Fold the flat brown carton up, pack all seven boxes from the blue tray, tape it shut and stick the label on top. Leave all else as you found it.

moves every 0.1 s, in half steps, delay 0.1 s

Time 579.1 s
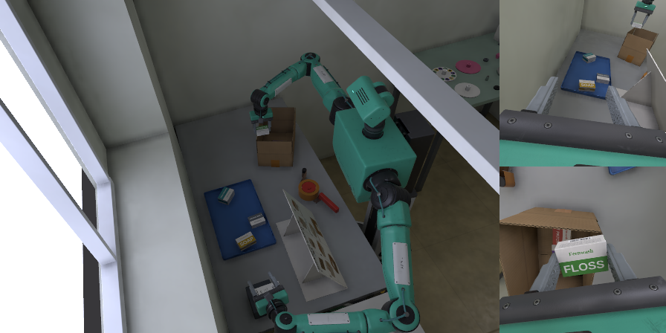C549 R493845618499600500401499489063e569794678 L483830402463526589592500539070e597820361

R572524618500532500500e637532509
R565538607499530498500
R542530567500520500500
R518512527502508499500
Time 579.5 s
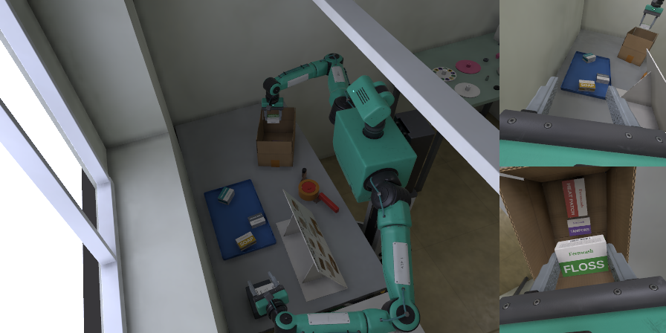C549 R508851641500600499401500511063e594799679 L483830402463526589592500539070e597820361

hold
R499498498
hold
hold
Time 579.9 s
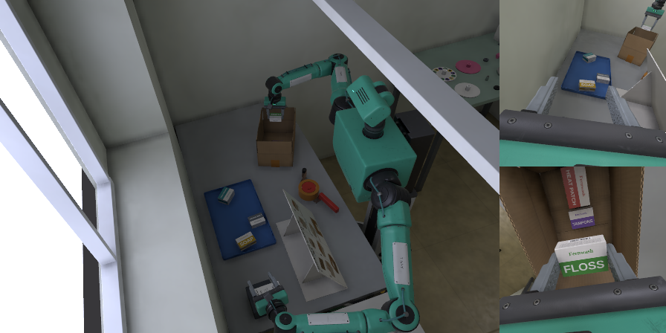C549 R508852642500600500401500512063e594799679 L483830402463526589592500539070e596820361

hold
R504498498
hold
hold
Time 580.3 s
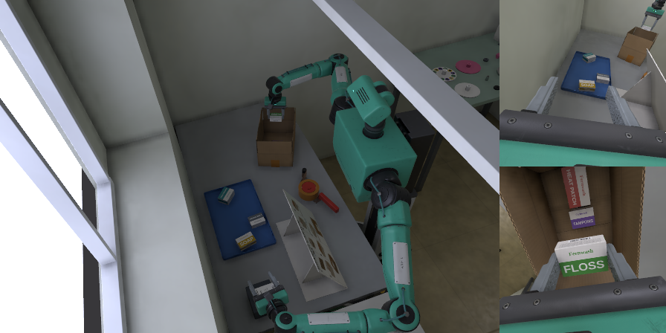C549 R509851642500600500401500512063e594799679 L483830402463526589592500539070e597820361

hold
R501538497
R500580496
R501604497e488492503
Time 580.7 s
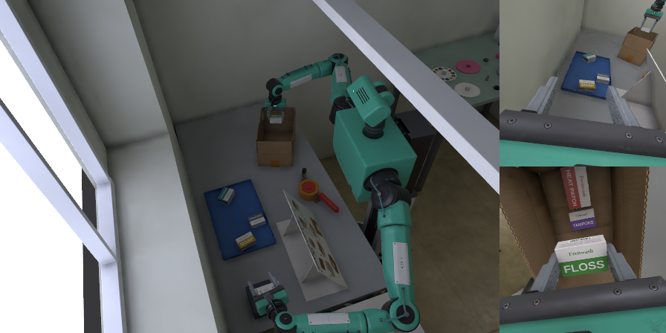C549 R508860642500600500401500512063e593798679 L483830402463526589592500539070e597820361

R502608499498502501500e481496501
R502610499e475500502
R502604499
R502594499
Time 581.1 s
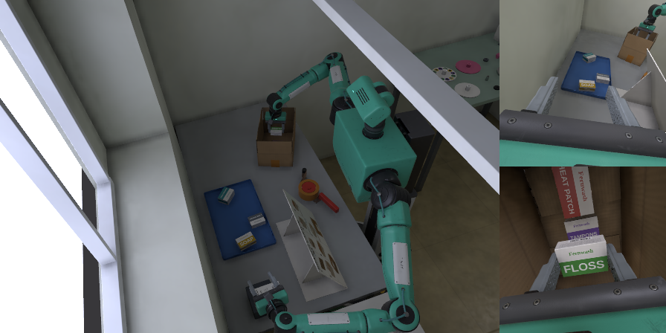C549 R508882642500600500401500513063e588797679 L483830402463526589592500539070e597820361

R502586499
R502572499
R502554499500500500517
R502530499
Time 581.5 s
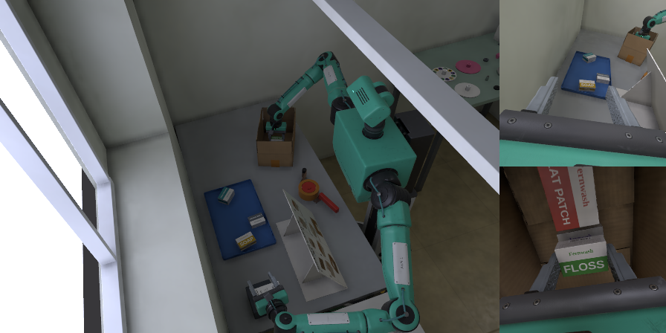C549 R508898642500600500401500513065e579796679 L483830402463526589592500539070e597820361

hold
hold
hold
hold
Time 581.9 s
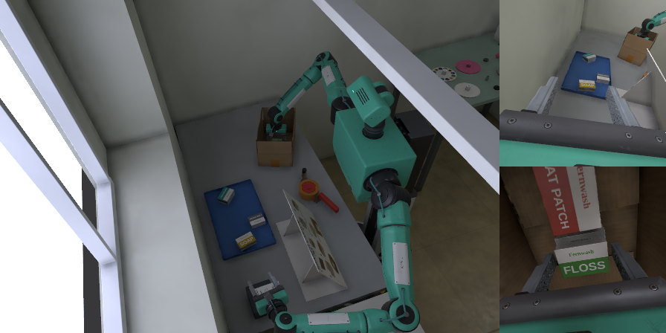C549 R509899642500600500401500513080e578796679 L483830402463526589592500539070e597820361

hold
hold
hold
R500498500
R499500498
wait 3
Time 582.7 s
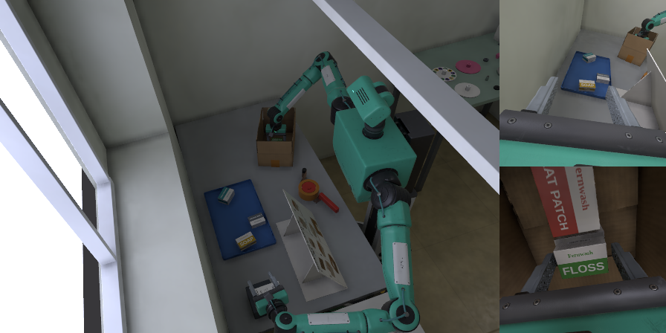C549 R508900641500600500401500513080e577796679 L483830402463526589592500539070e597820361

R503454501
R503410501e555510502
R503380501
R503372501
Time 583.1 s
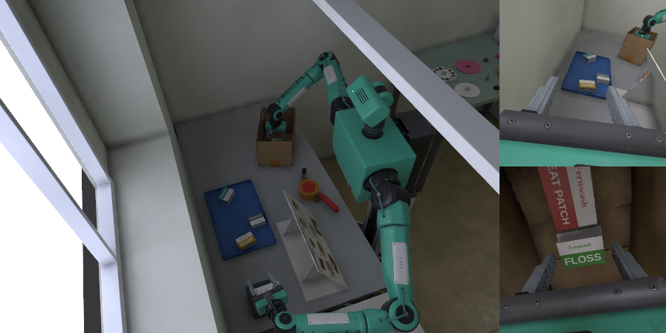C549 R508888642500600500401500513080e587797679 L483830402463526589592500539070e597820361

R503364501
R498358496e523510499
R484374476502502499500e481508501
R463396452502504499500e437498504
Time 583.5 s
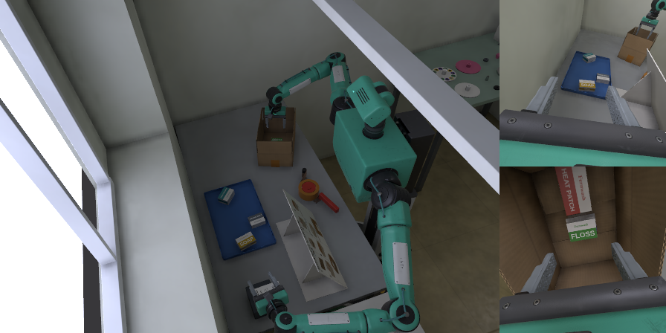C549 R507860641500600500401500513080e591798679 L483830402463526589592500539070e597820361

R439430423500508500500
R421456400500510500500
R411478387500510500500
R410492385500510500500e342470463
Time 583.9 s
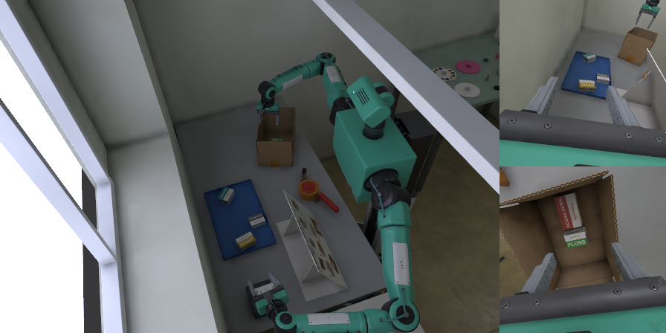C549 R493847624500600500402500519080e565794678 L483830402463526589592500539070e596821361

R413502386500510500500e349470451
R414510390500510500500e354470438
R412520389498510501500
R410528390499512503500
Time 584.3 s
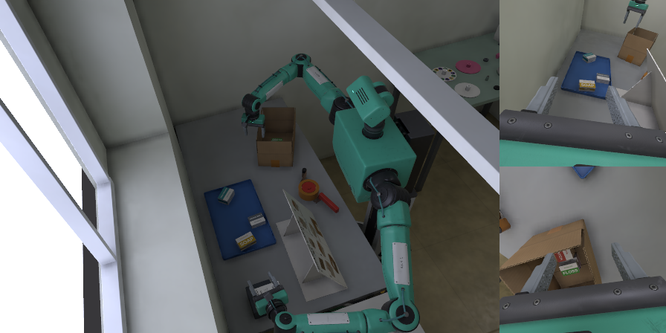C549 R474849601501600500403500526080e534789666 L483830402463526589592500539070e597820361

R415540392499512503500
R417550396499510503500
R421562400498510501500e401512404
R424572408500510500500
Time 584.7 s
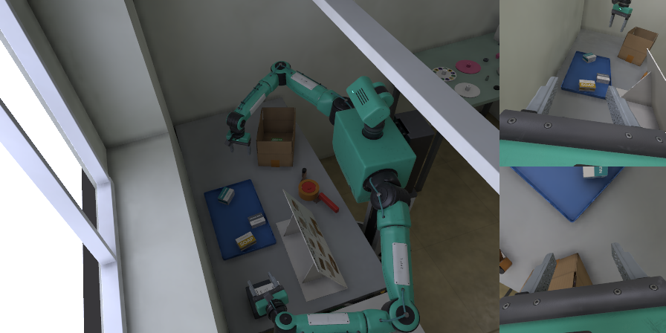C549 R456858578500600500406500533080e511790648 L483830402463526589592500539070e597820361

R431588416501510502500
R439604423499510503500
R449618439499510503500
R460618454499510503500e463556424
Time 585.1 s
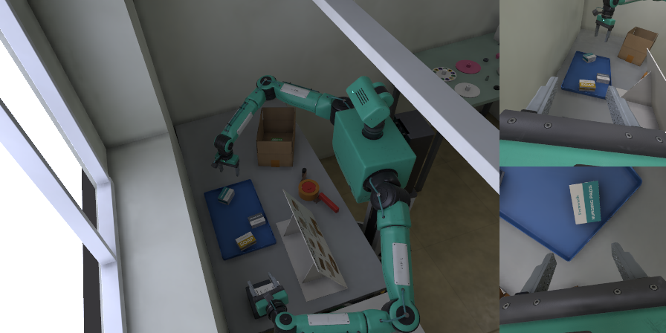C549 R442877561501600500409500540080e497799629 L483830402463526589592500539070e597820361

R478578479
hold
R500502506
hold
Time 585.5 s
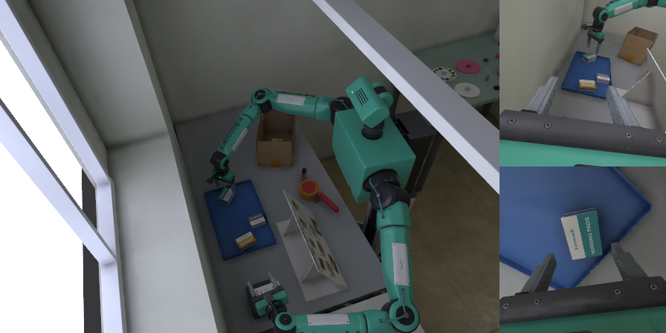C549 R437890556500600500410500544080e495803623 L483830402463526589592500539070e597820361

R502500504500502500500
hold
R501516502500500500500
R499548503500496500500
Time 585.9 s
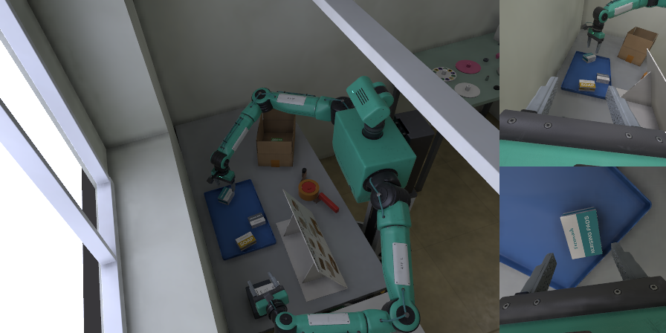C549 R437891556500600500410500544080e495804623 L483830402463526589592500539070e597820361

R499572503
R499574503500496500500
R501552502
R503524501
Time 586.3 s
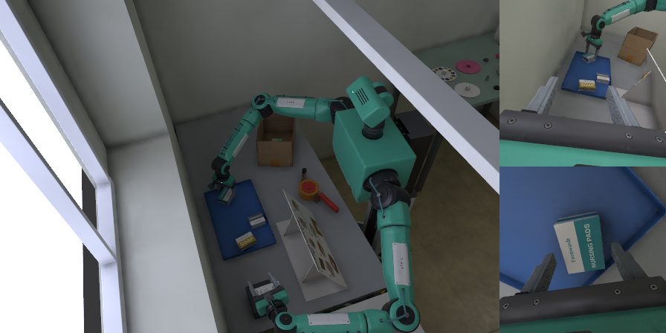C549 R437905557500600500409500542080e494812619 L483830402463526589592500539070e597820361

hold
hold
R502498504498500501473
hold
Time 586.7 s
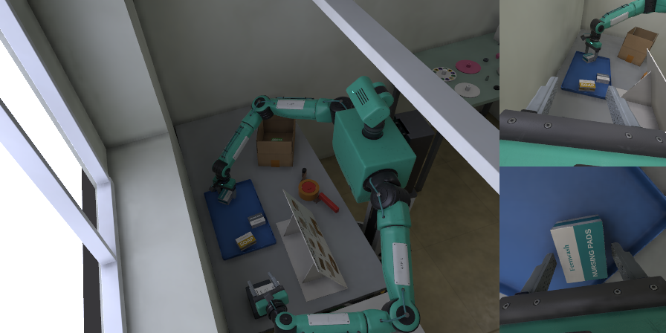C549 R437906557500600500409500542079e494812620 L483830402463526589592500539070e597820361

hold
hold
hold
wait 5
R504456505500506500500e499472509
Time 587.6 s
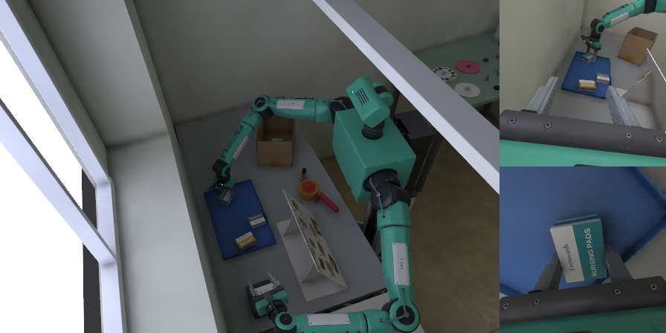C549 R437906557500600500409500542057e494812620 L483830402463526589592500539070e597820361

R508412510500514500500
R513382523502532499500
R525378535502550499500
R536380550502566499500e529444562
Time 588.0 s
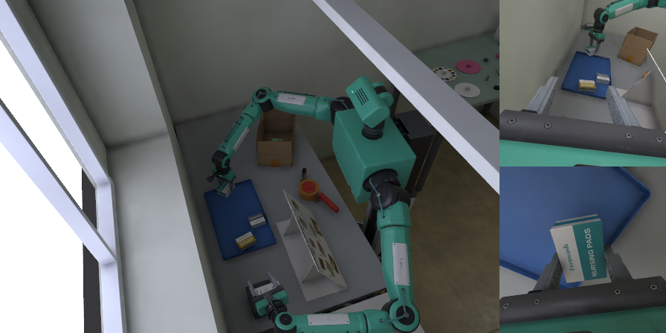C549 R440886560500600501420499560057e497801628 L483830402463526589592500539070e597820361

R545386564502576499500e539442570
R555396577502580499500
R563406587502580499500
R570418597502580499500
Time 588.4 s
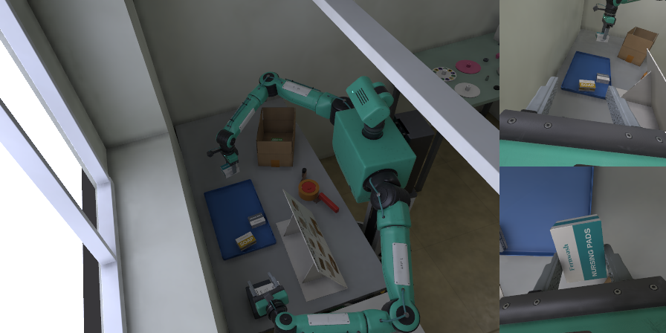C549 R450864575500600501464499593057e508791645 L483830402463526589592500539070e597820361

R573432600500580500500
R575440605500582500500e594484583
R579450608500580500500
R581460610500580500500
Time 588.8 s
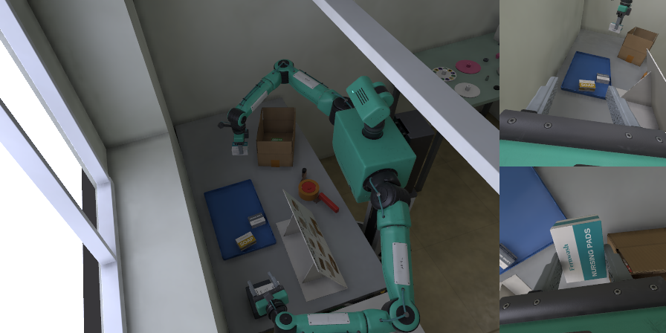C549 R466851596500600501520499598057e529788663 L483830402463526589592500539070e597820361

R582466611500580500500
R581474614500580500500
R582482616500580500500
R582490616500580500500
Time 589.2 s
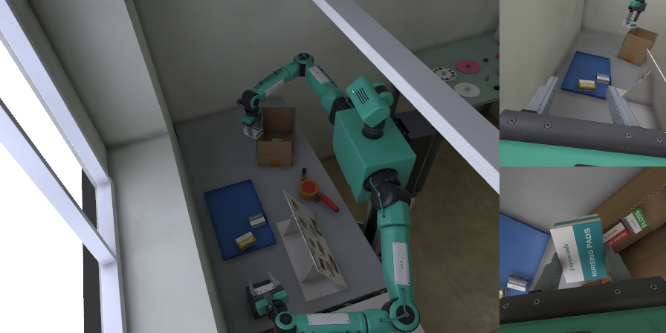C549 R483846618501600500569499572057e555792675 L483830402463526589592500539070e597820361

R583496615500580500500
R582504611501578502500e632534516
R579514610501578502500e633534509
R578528607498578501500e622528498
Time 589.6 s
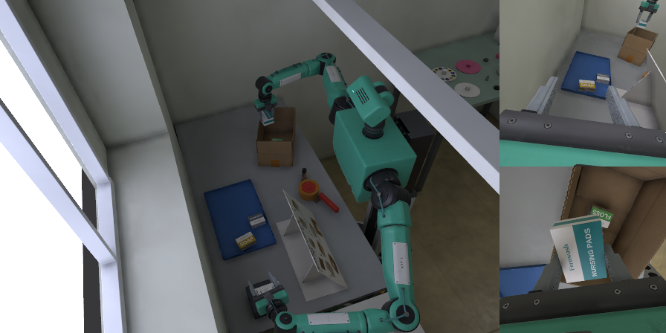C549 R500846642499600500597501522057e585799679 L483830402463526589592500539070e597820361

R573536600500574500500e607520491
R547524563500548500500
R519508525
hold
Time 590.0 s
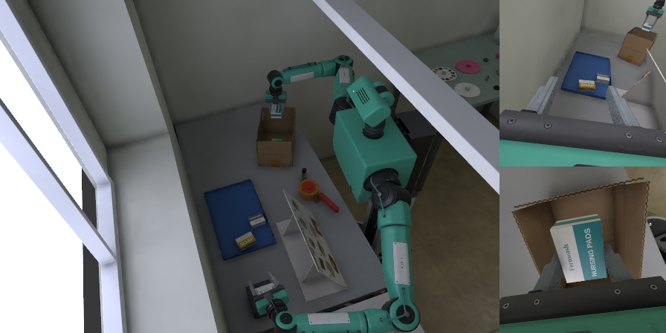C549 R510852656499600499599500487057e600802678 L483830402463526589592500539070e597820361

hold
hold
hold
R504498498
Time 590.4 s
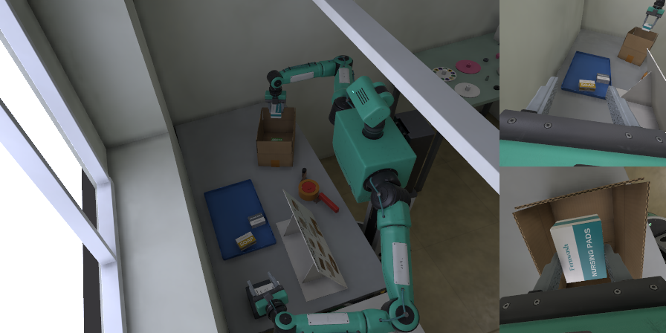C549 R510852655500600500599500487057e600801678 L483830402463526589592500539070e597820361

hold
hold
hold
R505542502
R507586506
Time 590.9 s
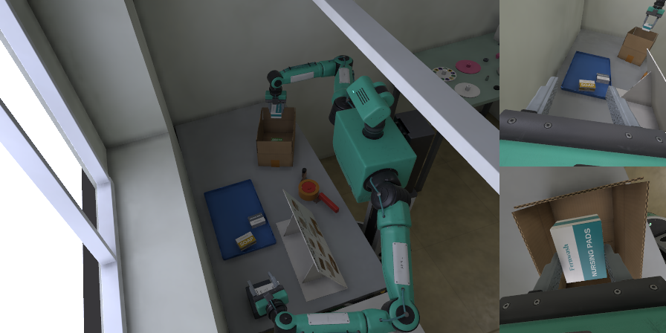C549 R510852655499600500599500488057e600801678 L483830402463526589592500539070e597820361

R505614513e498496501
R503618514e490500502
R502620510e476496503
R502618506e463496504
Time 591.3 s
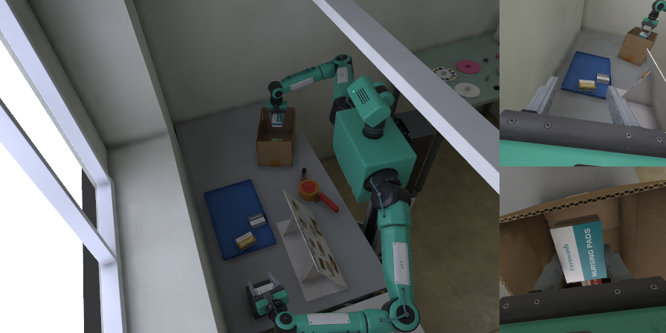C549 R511876658500600500599500488057e598800678 L483830402463526589592500539070e597820361

R502610504e457496505
R501600502e446488505
R502582499498502501500e439472505
R504564498500502500517e441474503
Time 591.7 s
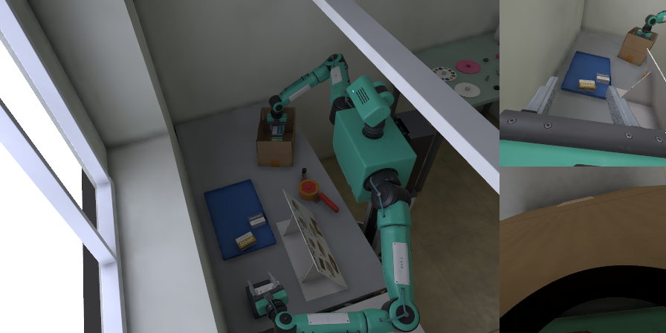C549 R511899658500600500599500488057e587797679 L483830402463526589592500539070e597820361

R504534498e466486501
R502510499e485496500
hold
hold
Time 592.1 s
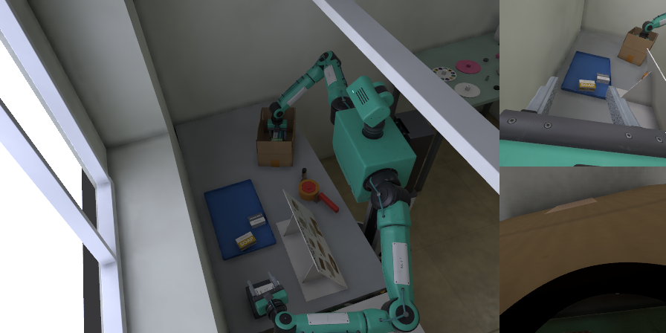C549 R511905658500600500599500487074e583795680 L483830402463526589592500539070e597820361

hold
hold
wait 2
R500500500
hold
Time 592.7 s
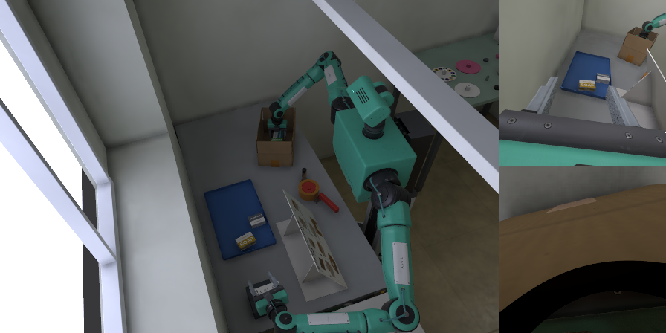C549 R511905658500600500599500487074e583795680 L483830402463526589592500539070e597820361

hold
hold
R502454499
R502408499
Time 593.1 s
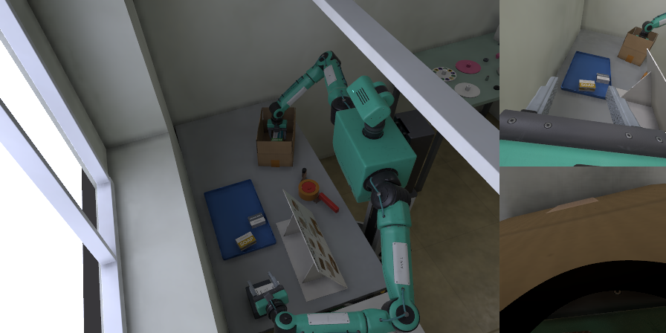C549 R511903658500600500599500487074e584795680 L483830402463526589592500539070e597820361

R503378501
R505368502e563504496
R503358503e554506495
R502356499500498500500e539508495
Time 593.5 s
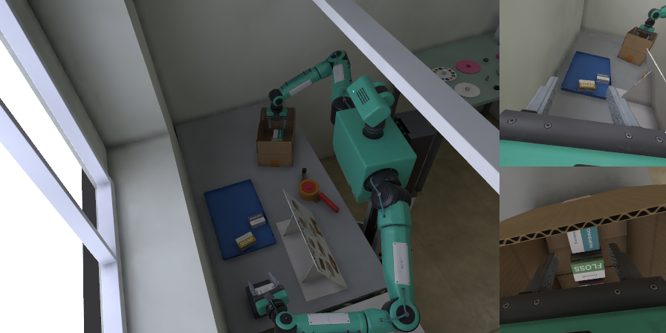C549 R511876658499600500599501487074e598795679 L483830402463526589592500539070e597820361

R498366484500492500500e512504497
R491382461500486500500e490504502
R480416424500472500500e450500505
R468446390502460499500e417496508
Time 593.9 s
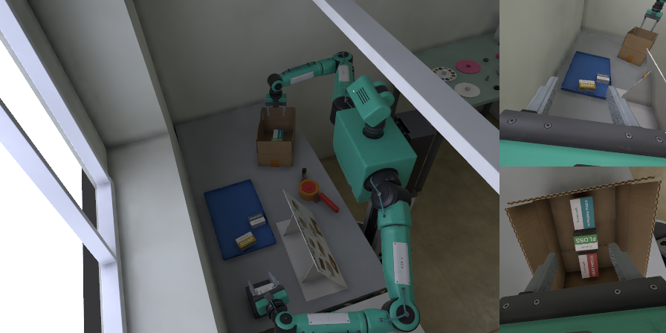C549 R508852650499600500600501497074e597796679 L483830402463526589592500539070e596820361

R464472368502454499500e390490506
R461486361500450500500e376490497
R465500361499448498500
R464506359500448500500
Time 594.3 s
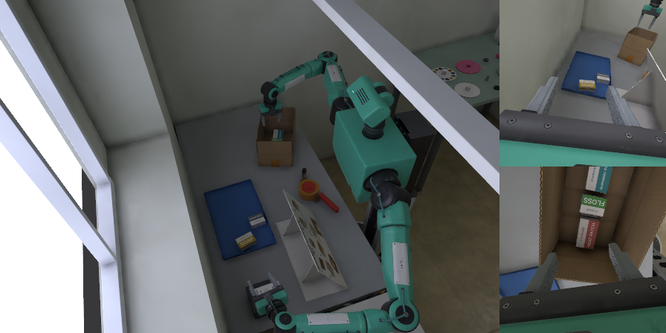C549 R499849622500600500595500532074e573794679 L483830402463526589592500539070e597820361

R466518358498448501500
R466526358498446501500
R470534361500446500500e347498441
R471540365500446500500e354500428
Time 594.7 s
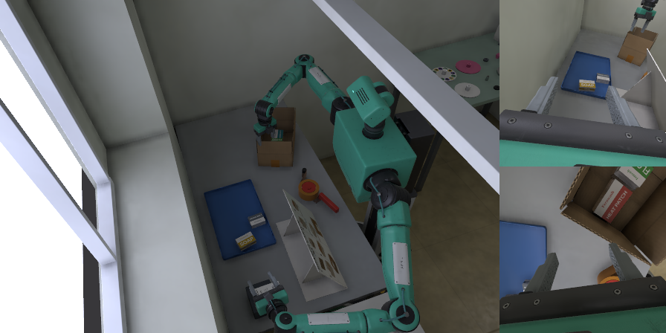C549 R492854593500600501576500565074e542793670 L483830402463526589592500539070e597820361

R472546367498444501500e362504416
R472552367498444501500e370514404
R473556369498444501500e380518395
R475560370498442501503
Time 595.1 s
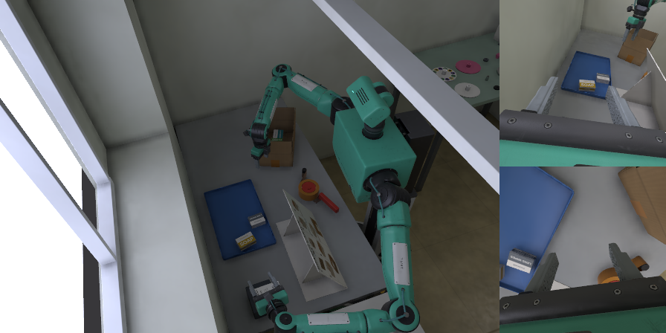C549 R485865565500600500544500590074e514795651 L483830402463526589592500539070e597820361

R477566373500440500500
R477568375500442500500
R480572376498440501500
R485574377498440501500e442542373
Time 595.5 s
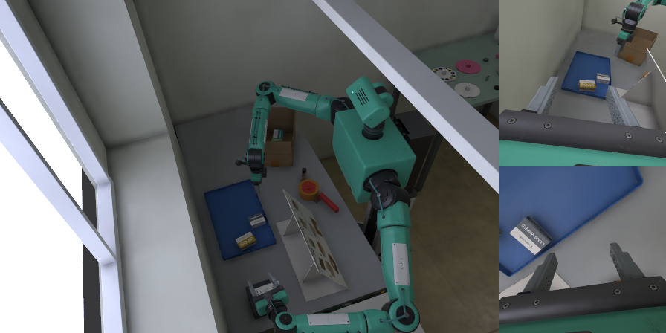C549 R480879538500600500503500600077e496803627 L483830402463526589592500539070e597820361

R491576376498438501500e452540371
R497566387498442501500e464534381
R500540431499462503500
R499514477
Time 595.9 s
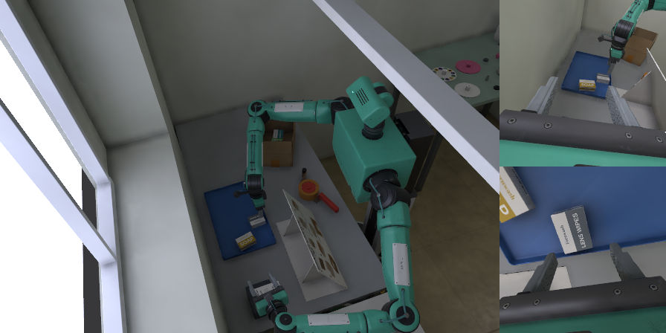C549 R479893515500600500465500594077e488809603 L483830402463526589592500539070e597820361

hold
R500498506
hold
hold
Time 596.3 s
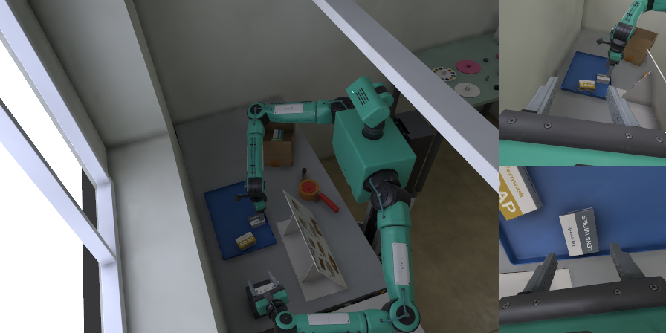C549 R479893515499600500464500593077e488810603 L483830402463526589592500539070e597820361

R499500503
hold
hold
hold
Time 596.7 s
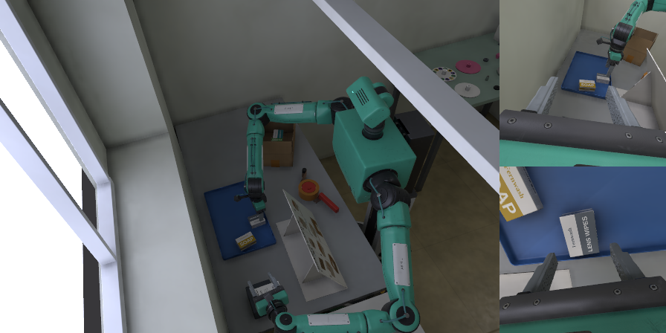C549 R479893515499600500465500594077e488810604 L483830402463526589592500539070e597820361

R501498502
hold
R500516500
R499548498500498500500
R499572498
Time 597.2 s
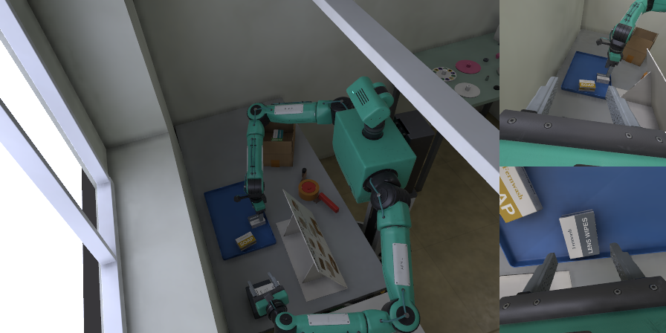C549 R478897515499600500464500593077e488812602 L483830402463526589592500539070e597820361

R500572500
R500552500
R503524501
hold
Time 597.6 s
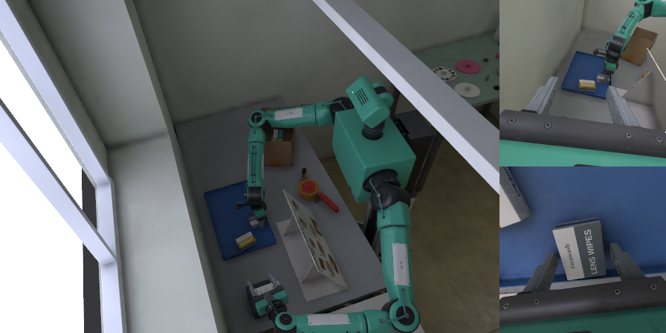C549 R478909515500600500464500593077e490819600 L483830402463526589592500539070e597820361

hold
R501498502500500500474
hold
hold
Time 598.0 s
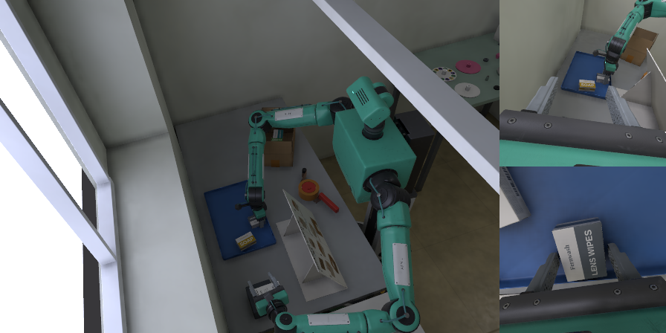C549 R478909515499600500464500593054e490819600 L483830402463526589592500539070e597820361

hold
hold
R501498502500500500496
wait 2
R503456512500506500500e496474512
R503416529500516500500e496452534
R502404564503540501500e506446567
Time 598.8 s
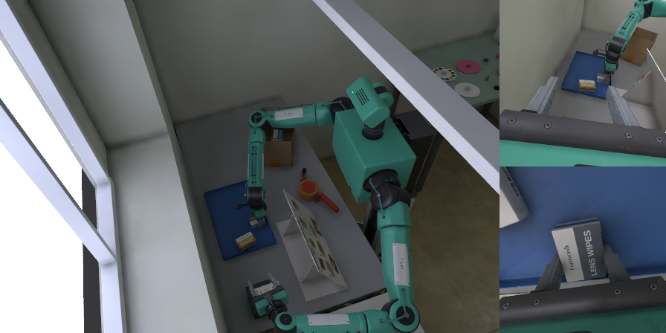C549 R478903516499600500466499594053e489814604 L483830402463526589592500539070e597820361

R505416602504564500500e521456593
R505422625504578500500e535458613
R509424634504582500500e548456623
R514424635504582500500
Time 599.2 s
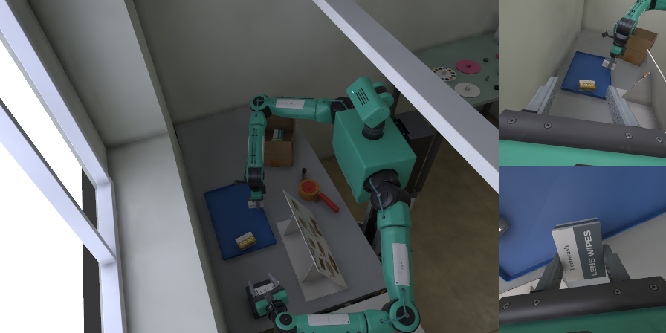C549 R479886536500600503512497599053e496804626 L483830402463526589592500539070e597820361

R517422631503578501500
R519420632503574501500
R524420633501570502500
R529420631501566502500e602462603
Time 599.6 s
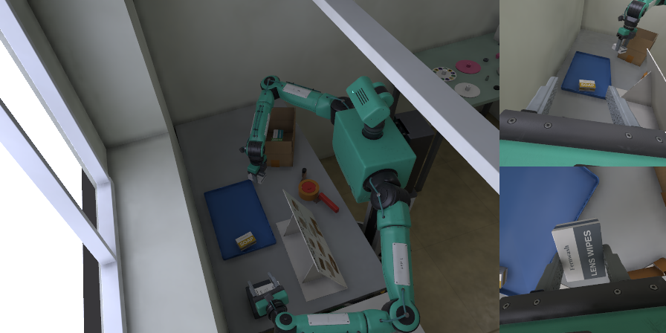C549 R483870563501600504562496579053e514797651 L483830402463526589592500539070e597820361

R533422629501564502500
R536424630501560502500
R540430631499554503500
R544440635498550501500
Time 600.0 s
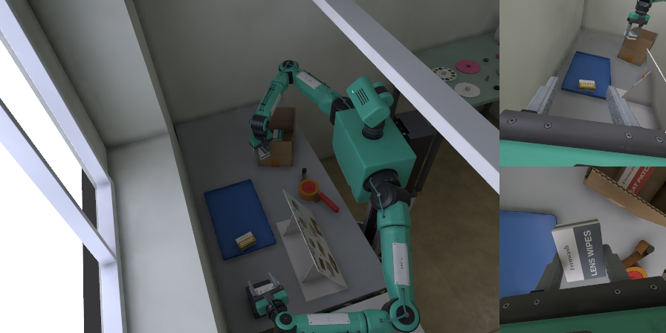C549 R490854590501600503589498545053e541793670 L483830402463526589592500539070e597820361

R547452636498548501500
R547468638498544501500
R546482641498540501500
R543500644498534501500
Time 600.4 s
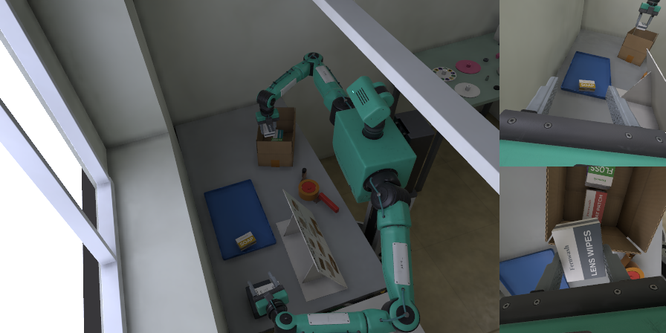C549 R500845618500600501599500513053e573794679 L483830402463526589592500539070e597820361

R542516645498532501500e631514505 Le496502502
R538530642500528500500e613516497
R533536634500524500500e588510493
R521526584500514500500e547502494
